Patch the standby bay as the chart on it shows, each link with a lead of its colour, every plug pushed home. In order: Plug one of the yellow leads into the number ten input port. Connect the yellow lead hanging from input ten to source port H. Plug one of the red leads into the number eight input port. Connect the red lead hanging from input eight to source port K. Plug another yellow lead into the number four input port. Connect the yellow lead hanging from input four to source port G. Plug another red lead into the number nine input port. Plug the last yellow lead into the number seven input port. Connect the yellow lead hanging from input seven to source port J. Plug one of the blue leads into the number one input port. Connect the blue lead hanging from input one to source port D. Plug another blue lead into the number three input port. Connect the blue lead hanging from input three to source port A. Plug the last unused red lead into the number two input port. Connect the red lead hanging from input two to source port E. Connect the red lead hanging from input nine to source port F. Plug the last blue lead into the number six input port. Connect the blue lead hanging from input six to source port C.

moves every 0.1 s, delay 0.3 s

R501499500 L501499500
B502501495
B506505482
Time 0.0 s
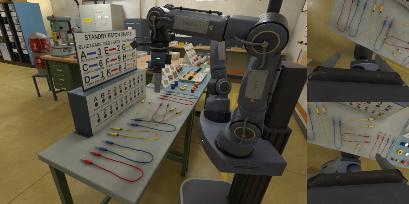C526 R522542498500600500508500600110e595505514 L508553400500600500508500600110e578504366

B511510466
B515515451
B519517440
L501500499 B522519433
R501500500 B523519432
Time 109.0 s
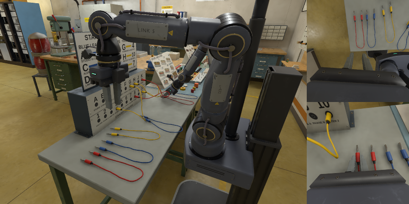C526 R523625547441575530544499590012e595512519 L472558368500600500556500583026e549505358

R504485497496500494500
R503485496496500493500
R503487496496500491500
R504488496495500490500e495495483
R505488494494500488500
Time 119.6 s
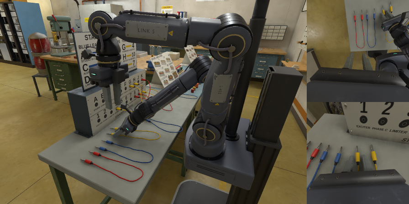C526 R453631430426567509513500599026e556541421 L472558367500600500556500583026e549505358

hold
hold
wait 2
R501487500
R502474502
R506464511500502500500
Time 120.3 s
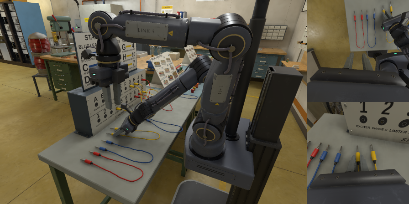C526 R453631430427567509513500599013e556541421 L471558367500600500556500583026e549505358

R511462523500504500500
R516467534500504500500
R520474543500504500500
R521481547500504500500
R523483546500503500500
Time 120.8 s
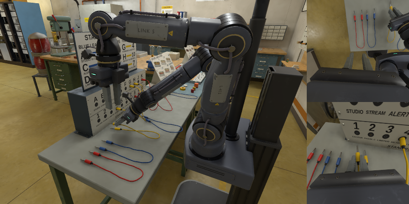C526 R457615438427567512517500599013e562527429 L472558367500600500556500583026e549505358

R526484545
R528485543
R531486540501499500500
R534485538501498500500
R538485536500498500500
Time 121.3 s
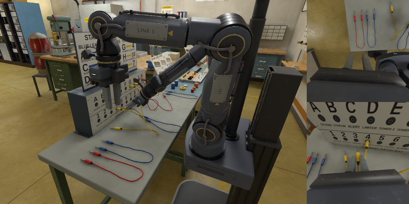C526 R470606463427567515521501598013e570514443 L472558367500600500556500583026e549505358

R539486535
R540487534
R539490534500502500500
R533497538500505500500
R522504541500507500500
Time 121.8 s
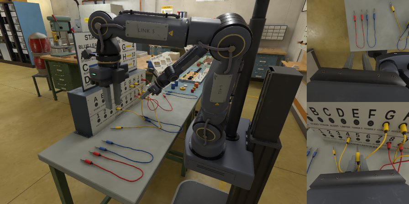C526 R489598482427567513518500598013e586503461 L471558367500600500556500583026e549505358

R501515536501508500500e474505493
R481524526501509500500e448514476
R472527518500511499500
R474523513500512500500
R478519510500509501500
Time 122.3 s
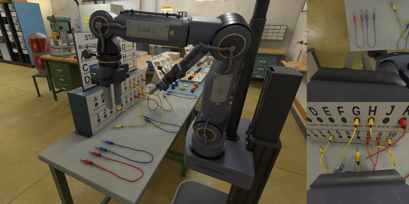C526 R495603500429567522530500595013e580504463 L472558367500600500556500583026e549505358

R479516507500505501500
R482512501500503500500
R485508497
R490504494
R494502495
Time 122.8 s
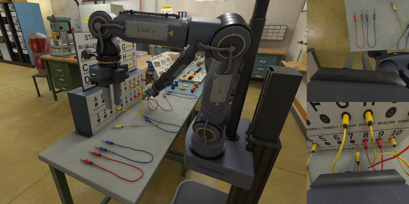C526 R482614505433567532543500590013e561515454 L471558367500600500556500583026e549505358

R497501496
R499500498
hold
hold
hold
